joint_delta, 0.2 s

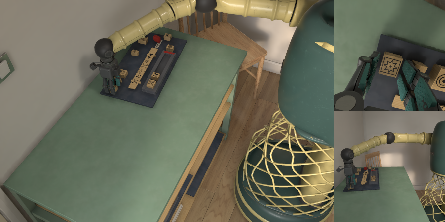R joints 94 -3 71 49 106 78 50, 918 180 42, 0 0 -100, 0 -100 0, 46. Torso joints 574. Camera 231 1181 1272, 25 -59 -77, -94 -35 -3

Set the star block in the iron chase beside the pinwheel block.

R500500500499500500500480
